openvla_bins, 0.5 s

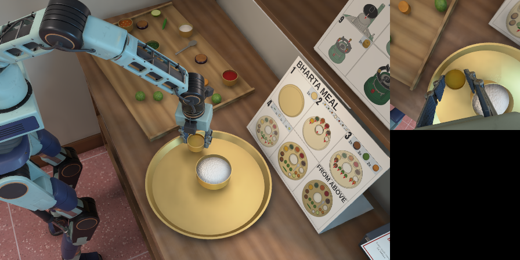R 4 30 1371, 4 48 88, 96 21 -16, 56. Base. Camera 1151, -1 -62 -79

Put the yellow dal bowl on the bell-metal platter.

129 134 136 127 128 128 92 128 128 128
